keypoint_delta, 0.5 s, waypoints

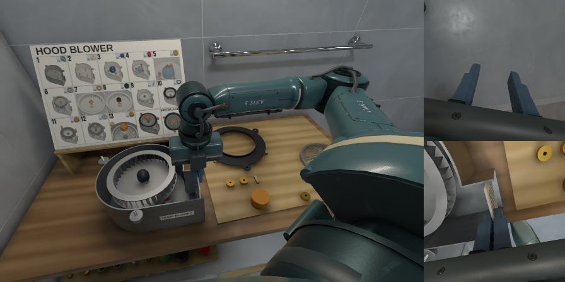R -36 377 309, -2 100 -2, 98 2 19, 2. L -179 917 -458, 34 90 -27, 2 -29 -96, 41. Base. Head -40 40. Camera 1313, 0 64 77, 100 0 0

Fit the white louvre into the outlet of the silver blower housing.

R500508500505500501496499499 B500500500
